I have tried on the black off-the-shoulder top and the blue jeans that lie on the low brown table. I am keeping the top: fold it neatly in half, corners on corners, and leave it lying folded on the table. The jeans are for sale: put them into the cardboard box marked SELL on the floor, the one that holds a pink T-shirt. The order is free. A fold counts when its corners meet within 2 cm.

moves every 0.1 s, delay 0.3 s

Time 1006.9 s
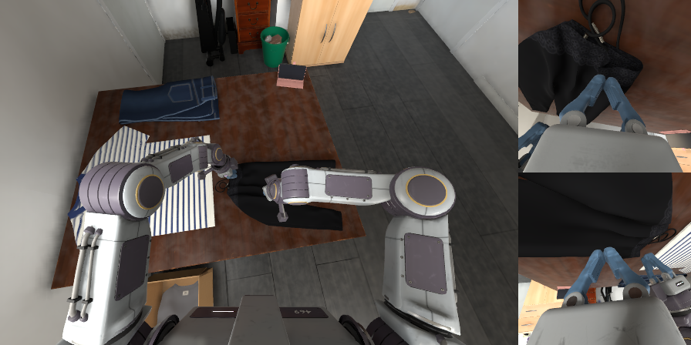C568 R512652295483593532412500453000e572577271 L480663313526596500485504599000e453566270 E500569

R440525502501498501500 L503505506499497499500
R452534505 L503507503
R468539506 L502507502499497499500
R481538507 L502507500499497500500
R491532506 L501505500
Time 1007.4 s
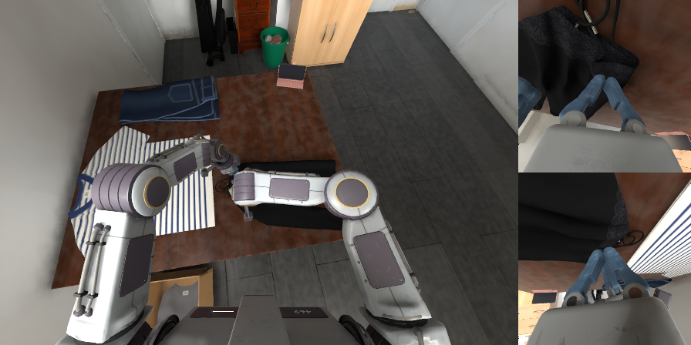C568 R485658296482593531414500449000e546583271 L482664316526596500481505598000e454570271 E500569

R497524505 L501503500500498500500
R500514504 L500502500500498500500
R500507502
hold
hold
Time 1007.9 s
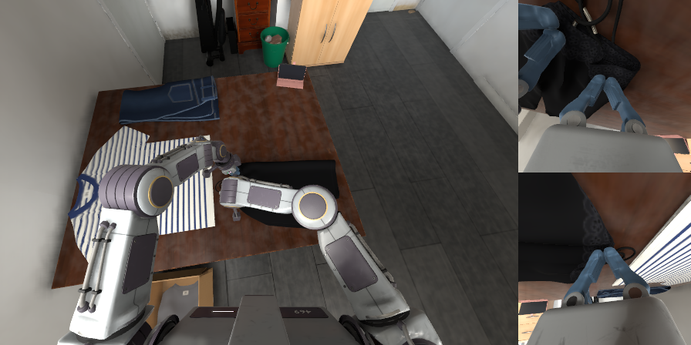C568 R476672297481593532414500449000e534593267 L482667317527596500478507597000e454572271 E500569

hold
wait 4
L500508499
L500516499
L500520500
L500518501
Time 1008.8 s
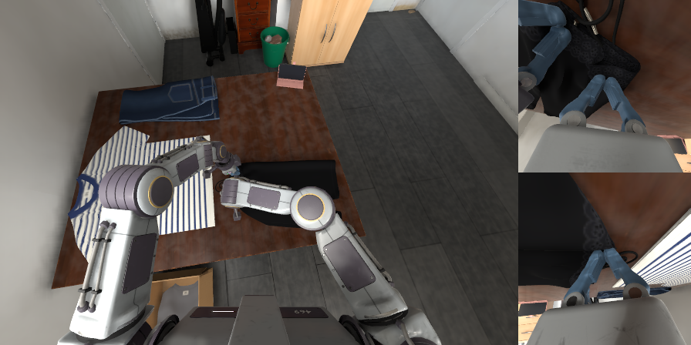C568 R476674298481593532414500449000e534594267 L482667317527596500476507597000e454572271 E500569

L498513506
L496508511
L495504515500500500500
L494501516
L494501516
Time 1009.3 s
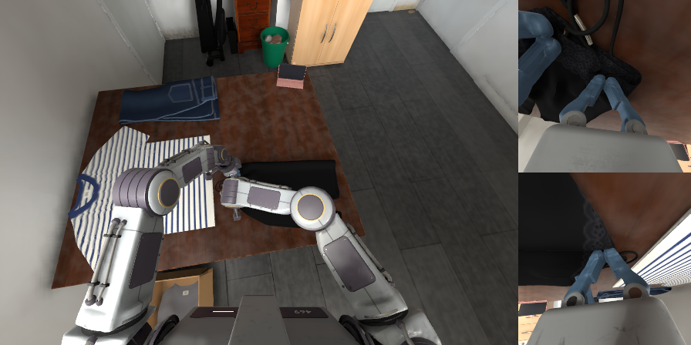C568 R476674298481593532414500449000e534594267 L482673317527596500476507597000e454578272 E500569

L494500516
L495501516
L495500516
L495500516
L495500516
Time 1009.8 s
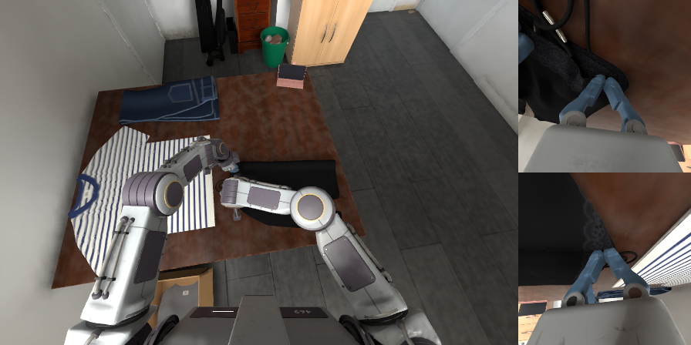C568 R476674298481593532414500449000e534594267 L480674323527596499476507597000e454584273 E500569

L495500516
L495500515
L496500511
hold
hold
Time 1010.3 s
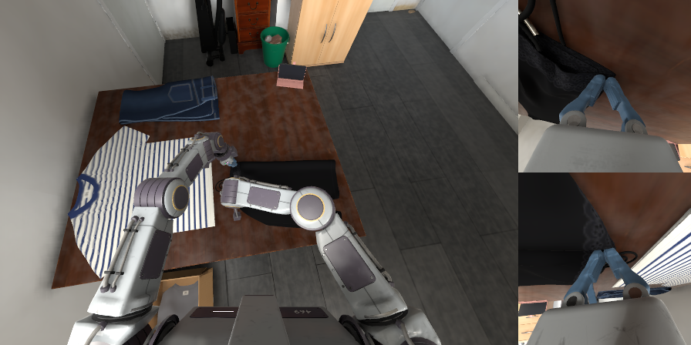C568 R476674298481593532414500449000e534594267 L478674330527596499476507597000e454592272 E500569

hold
hold
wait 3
R500493500 L500496500
R500484500 L500491500
R501470501 L499483500500497501500
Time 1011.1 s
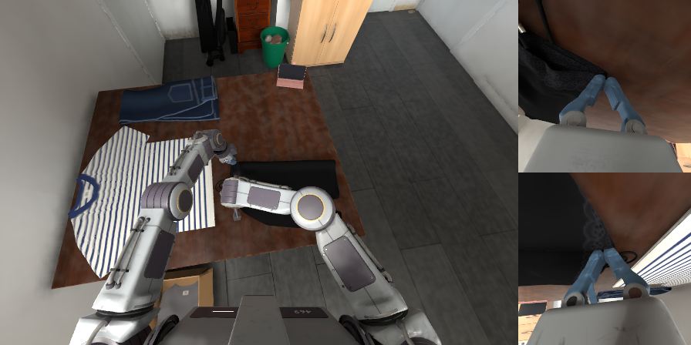C568 R476674298481593532414500449000e534594267 L477674332527596500476507597000e454597272 E500569

R505459500500501500500 L499476500500493501500
R517452500500502500500e522471509 L496469498500488502500
R533451499499504499500e536470511 L493464496500484502510
R550460498499504499500e551474512 L487464492501482502506
R563472497499505499500e561479510 L481467488501481502508
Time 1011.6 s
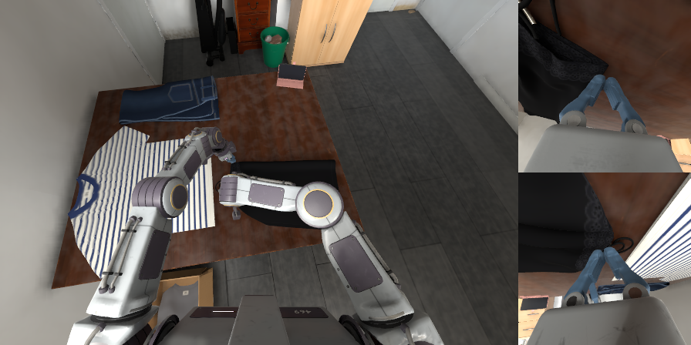C568 R476664298481593532414500449000e536589268 L477669332526597501472506596000e453591273 E500569

R570482496499505499500e568485506 L474473484501481502500
R574488496499505499500e570489501 L470478481501481502507
R575490496499505499500e571491495 L467483480501481502500
R575490496499505499500e570492489 L466486480501480502505
R575491495498505499500e570494483 L465489479501480501500
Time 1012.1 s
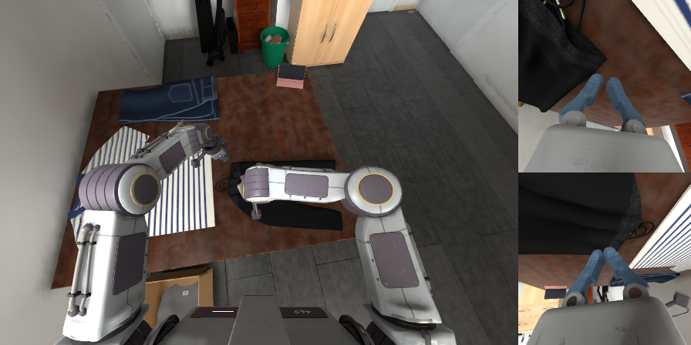C568 R498651297483593533411500455000e555578272 L470655328522597509449504586007e449570271 E500569

R575491495498505500500 L464489479502480501505
R575491495498505500500 L464489478502480500500
R576491495499505499500 L464489478502480500504
R576491495499505499500 L464490479502480500500
R575491495499505499500e557503454 L464490479502481500505
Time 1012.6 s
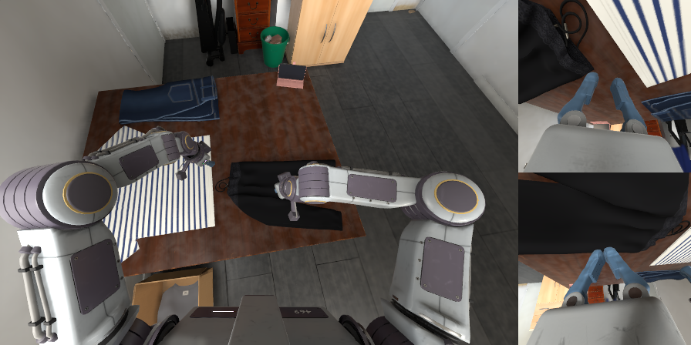C568 R527647295485593533408500460000e583576268 L456650320517597517428501569019e441556265 E500569

R575491495499505499500e553507450 L464490479503481499500
R574491495499505499500 L465490479503481499505
R568492495499506499500 L468490481503480499500
R560493496499506500500 L472492484503480498504
R546495497499505500500 L478494488504481498500
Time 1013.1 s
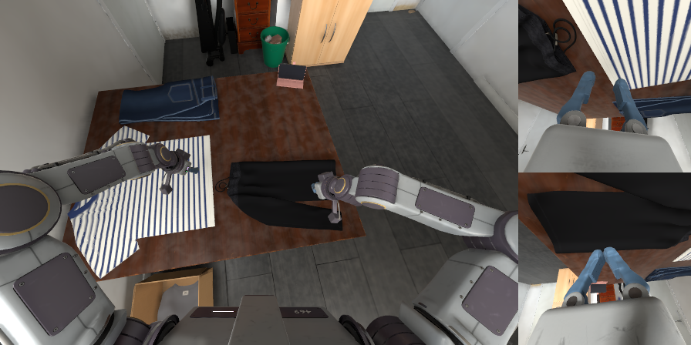C568 R557643294488594533406500467000e608575251 L442646312512596525412499547029e432548257 E500569

R534496498500505499500 L484496492504482498500
R520498499 L491497495503487499500
hold
hold
L499500500500499500500
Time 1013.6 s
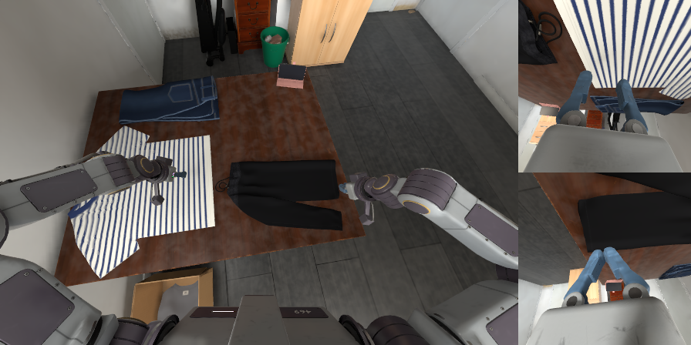C568 R577640292491594533404500473000e619578235 L433643306507594533403500523036e424543250 E500569

hold
hold
B502500501
B506500503
B513501507
B520501511
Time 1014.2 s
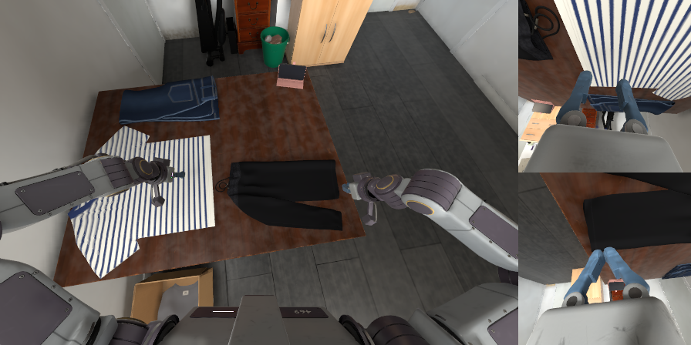C568 R579640292492594533403501474000e620578234 L432643306506594534402500518036e424543249 E500569

B528502515
B534503519
B540503522
B546503525
B551504528
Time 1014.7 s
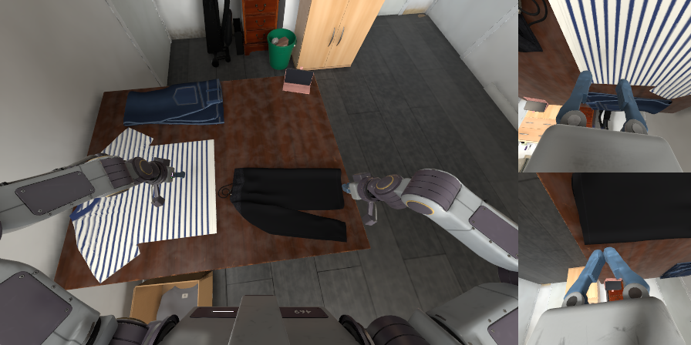C568 R579640292492594533403501474000e620578232 L432643306506594534402500518036e424543248 E500569

B556505531
B560505533
B564505535
B567506537
B570507538
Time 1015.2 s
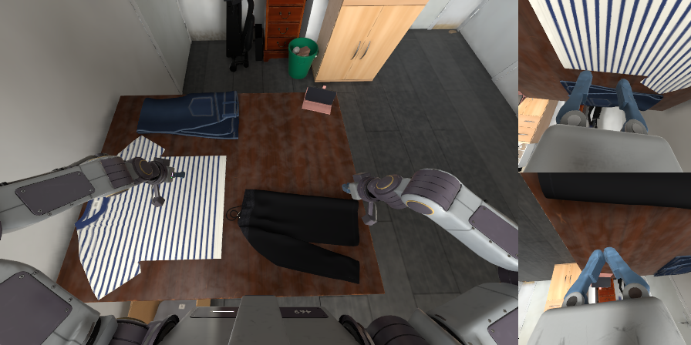C568 R579640292492594533403501474000e620578230 L432643306506594534402500518036e424543247 E500569

B572507539
B573506540
B573506541
B573507540
B572507540
